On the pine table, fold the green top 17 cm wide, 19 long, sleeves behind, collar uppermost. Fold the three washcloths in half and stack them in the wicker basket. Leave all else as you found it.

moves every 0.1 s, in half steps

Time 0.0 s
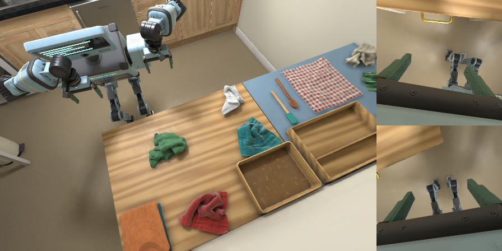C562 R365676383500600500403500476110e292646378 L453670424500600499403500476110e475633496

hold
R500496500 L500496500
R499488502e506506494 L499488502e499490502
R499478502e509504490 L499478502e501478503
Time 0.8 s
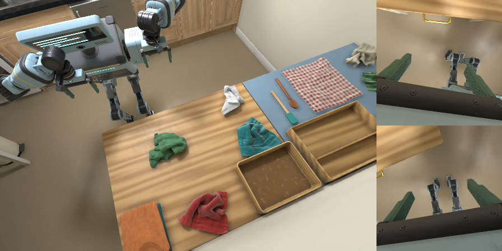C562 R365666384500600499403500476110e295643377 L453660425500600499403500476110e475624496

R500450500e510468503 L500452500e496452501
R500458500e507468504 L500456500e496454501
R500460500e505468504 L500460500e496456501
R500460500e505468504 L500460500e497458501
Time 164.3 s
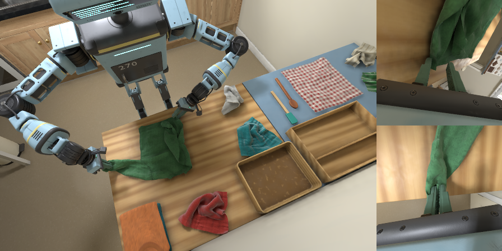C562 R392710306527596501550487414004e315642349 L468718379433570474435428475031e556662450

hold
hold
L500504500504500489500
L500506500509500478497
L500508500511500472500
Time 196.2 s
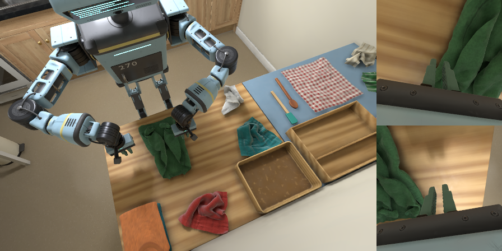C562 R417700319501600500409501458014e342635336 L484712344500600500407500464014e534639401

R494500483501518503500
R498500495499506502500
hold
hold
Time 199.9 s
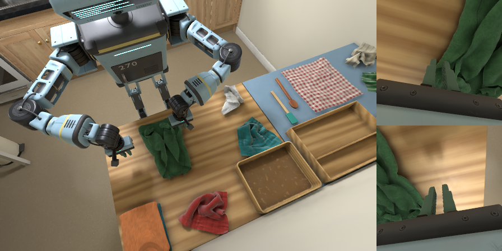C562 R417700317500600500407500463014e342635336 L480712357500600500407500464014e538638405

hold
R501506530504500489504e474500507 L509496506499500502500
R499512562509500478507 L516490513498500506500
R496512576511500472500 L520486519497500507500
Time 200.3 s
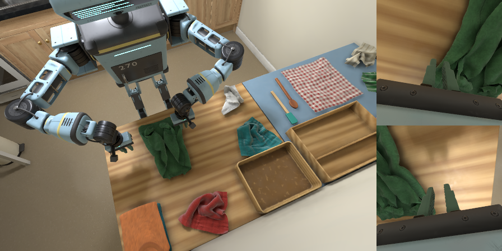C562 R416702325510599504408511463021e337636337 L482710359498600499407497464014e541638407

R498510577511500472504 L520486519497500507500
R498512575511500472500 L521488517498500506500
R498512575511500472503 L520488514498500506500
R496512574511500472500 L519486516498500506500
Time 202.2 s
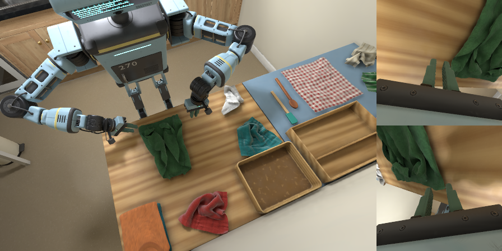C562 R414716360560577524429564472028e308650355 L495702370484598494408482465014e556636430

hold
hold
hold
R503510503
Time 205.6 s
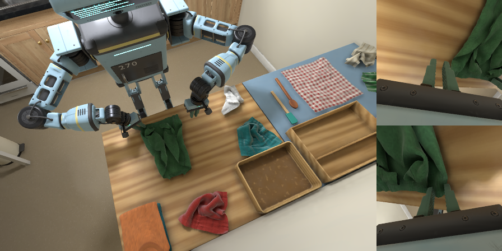C562 R423722365534593514413537466021e329655344 L495702370484598494408483465014e556636430

R496504499490500524500e547490478
R496502499491500522500
R498502499494500515500
R499504502498500506496
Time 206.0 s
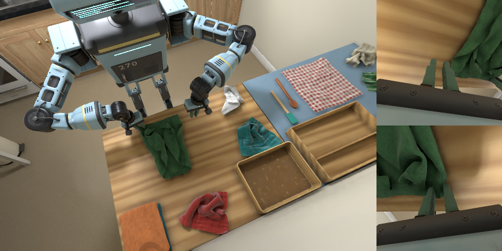C562 R422723364520598508409521464018e337654340 L495702370484598494408483465014e556636430

hold
R498500499500500500495
R498500499
R496502499500500500497
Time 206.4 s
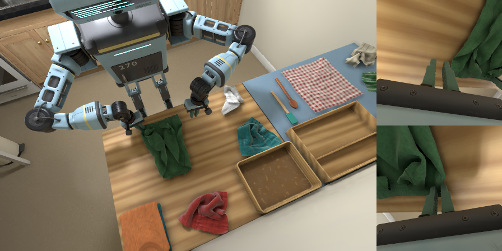C562 R422723364519598508409521464009e338654340 L495702370484598494408483465014e556636430

R496502499
R496502499
R496502499
hold
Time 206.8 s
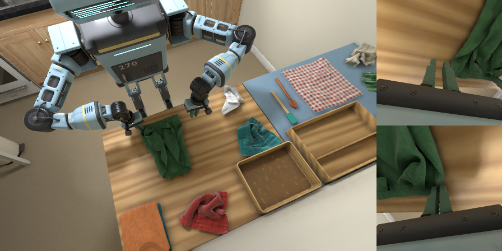C562 R421723364520598508409521464004e337654340 L495702370484598494408482465014e556636430

hold
hold
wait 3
R502496501497500507500
R506492502494500515500
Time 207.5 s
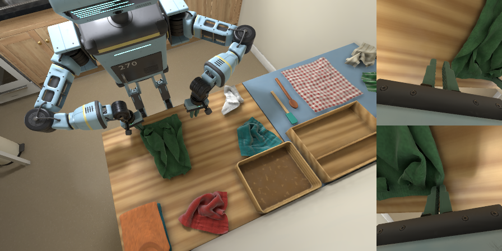C562 R421722364516598506408517464004e338654340 L495702370484598494408483465014e556636430

R510490502493500517500
R510488502493500517500
R510486502493500519500
R509488504493500517500
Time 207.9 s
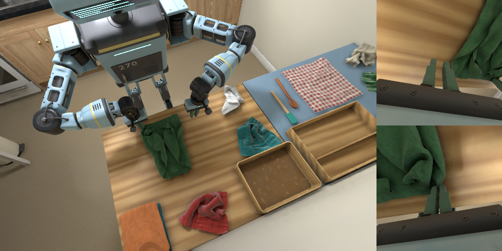C562 R423720365505600502407505464004e348652337 L495702370484598494408483465014e556636430

R506492502496500511500
hold
hold
hold
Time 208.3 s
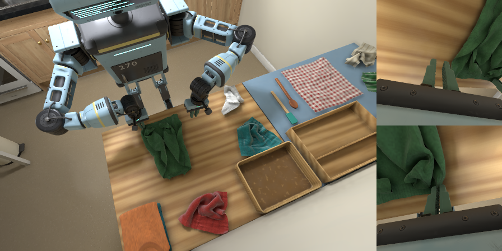C562 R423719365500600500407500464004e353652336 L495702370484598494408483465014e556636430

hold
R507500505499500504500
R512498507496500509500
R514498508496500511500
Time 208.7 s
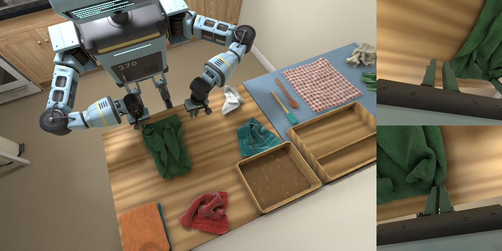C562 R425719366496600498407495464004e356652336 L495702370484598494408483465014e556636430

R513498510496498511500
R512498509496500511500
R514498508495500513500
R514502508495500513500
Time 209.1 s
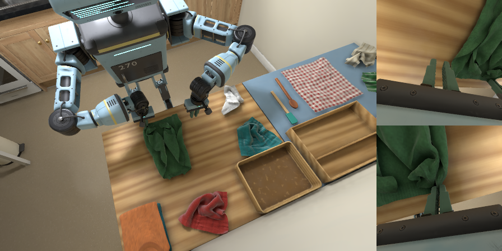C562 R428719368487599495408486464004e366652336 L495702370484598494408483465014e556636430

R516504509494500515500e554496504
R516506509496500516500e556496505
R519506507494500515500
R517506507494500515500
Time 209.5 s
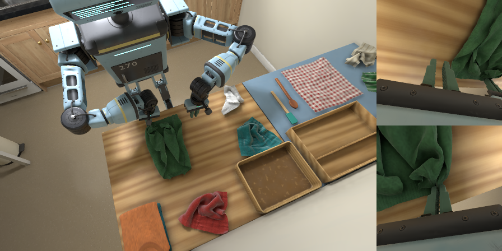C562 R431720369477597491410476465004e377652337 L495702370484598494408483465014e556636430

R517504507494500515500
R516506509494500515500
R516506509494500515500
R511504504496500509500
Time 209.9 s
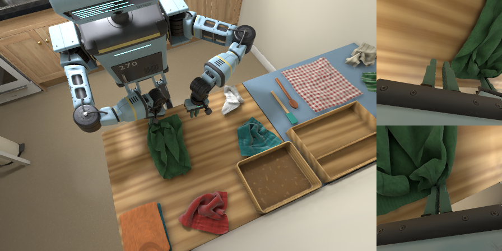C562 R435721371465593487413463466004e388653340 L495702370484598494408483465014e556636430

hold
R500500500
hold
hold
hold
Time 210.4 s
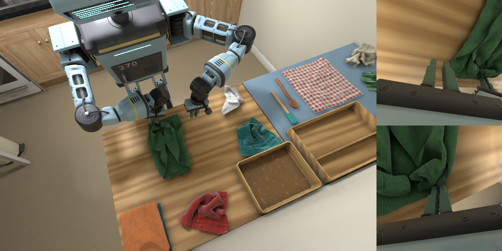C562 R435721371465593487414463466004e389653340 L495702370484598494408483465014e556636430

R498502499499500487500
R498502499498500473500
R498502499495500468500
R498502499495502468500
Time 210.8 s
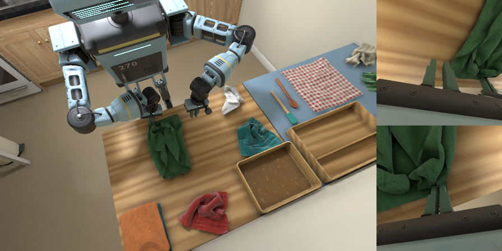C562 R435721371483597484408478467004e382653338 L495702370484598494408483465014e556636430

R498502499498502467500
R498502499498500467500
R498502499495500468500
R500502500495500468500e448504496
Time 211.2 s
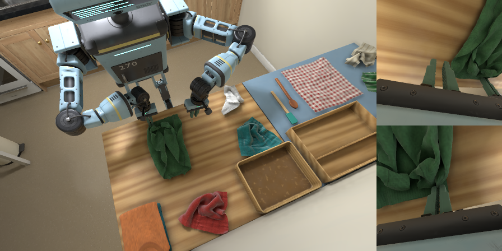C562 R435722371506598482405500468004e370654337 L495702370484598494408482465014e556636430

R500500500495500468500
R498498499497502469500
R498500499498502467500
R498500499496500466500
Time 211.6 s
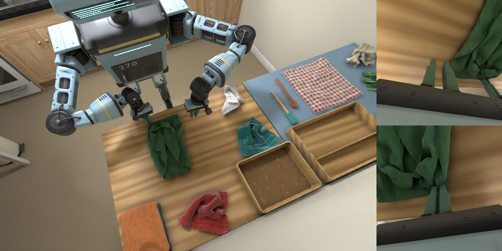C562 R434721371527594480407520468004e358657337 L495702370484598494408482465014e556636430

R498498499495500468500
R498498499497500469500
R498498499497500469500e437518518
R498496499497502469500
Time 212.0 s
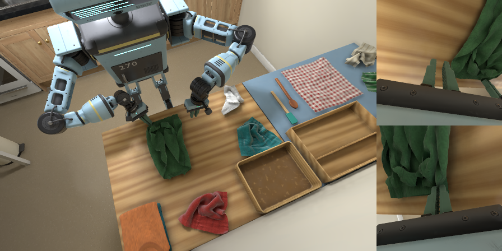C562 R434721371550583478415542468004e344661340 L495702370484598494408482465014e556636430

R500496500497502480500
R500498500499500493500
hold
hold
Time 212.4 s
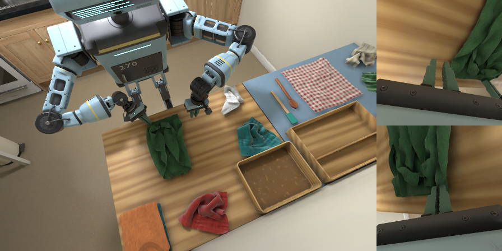C562 R434720371555580477418547468004e339663342 L495702370484598494408482465014e556636430

L484500496497512501503
L467502491495526502504e491496479
L459502488493534501500
L461502489493534501503
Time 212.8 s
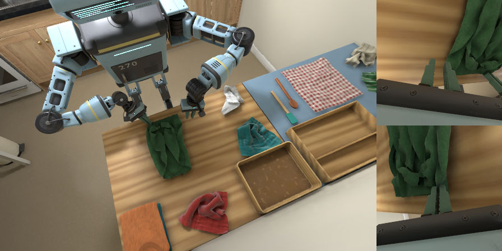C562 R434720370555580477418547468004e339662343 L489702368482598493403481483021e554636426

R500502500 L461502489493534502500
L461502489493532502500
L461502491493532502500
L461502491495532502504
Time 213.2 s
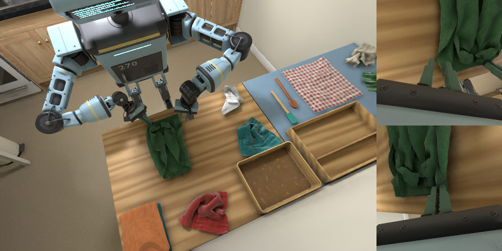C562 R434720370555580477418547468004e339662343 L481703366479598493402480505021e550637420

L461500491495534502500
L461500491492534503503
L461502489492532503500e481500473
L461502489493532501500
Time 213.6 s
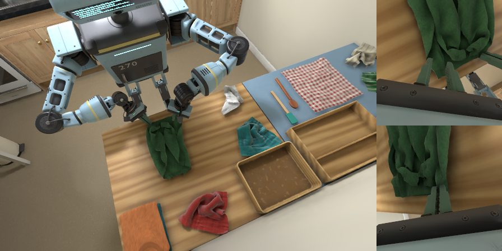C562 R434720370555580477418547468004e339663343 L473703364476597494407479530028e547638414

L461500489493532501500
L461502491493532501504
L460508493492534503500
L459512495492536503500
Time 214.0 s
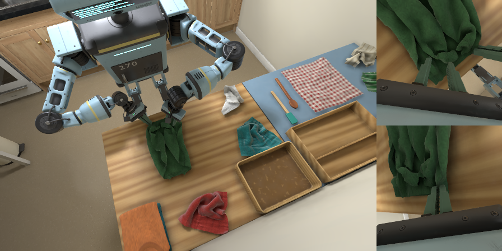C562 R434720370555580477418547468004e339662343 L464704362474596495418480553032e542639409

L458514496490536503500
L458514496490536503504
L460514497490536503500
L460514497490536503500e475506477
